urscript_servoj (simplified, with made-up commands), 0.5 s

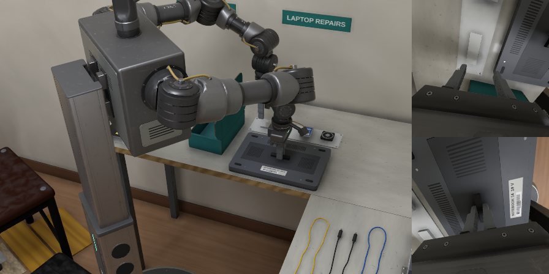R joints 79 -1 -119 70 -59 -1 34, 519 -41 37, 0 0 -100, -77 -64 0, 13. L joints 85 13 -115 74 -64 2 -78, 570 152 95, 0 0 -100, -77 -63 -1, 61. Torso joints 892. Camera -326 -1263 1219, 33 73 -60, 89 -45 -5
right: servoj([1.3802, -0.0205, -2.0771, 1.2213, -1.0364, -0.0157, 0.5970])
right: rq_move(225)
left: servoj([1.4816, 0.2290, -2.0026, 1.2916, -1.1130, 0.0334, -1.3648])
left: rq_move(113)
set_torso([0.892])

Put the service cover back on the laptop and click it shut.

right: servoj([1.3877, -0.0126, -2.0689, 1.2472, -1.0446, -0.0257, 0.6096])
right: rq_move(255)
left: servoj([1.4834, 0.2304, -2.0015, 1.2959, -1.1144, 0.0326, -1.3625])
